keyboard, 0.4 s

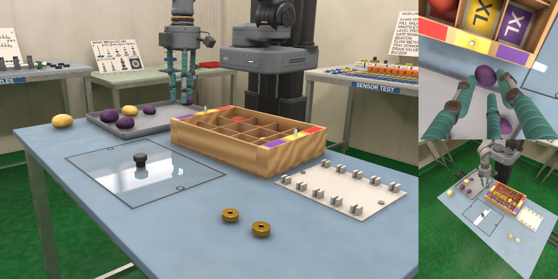R -79 221 1051, -3 100 -4, 22 -4 -97, 38. Base. Camera 336, 0 32 95, 100 0 0

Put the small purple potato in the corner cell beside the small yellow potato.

> d54 r3 s76 e1 x9
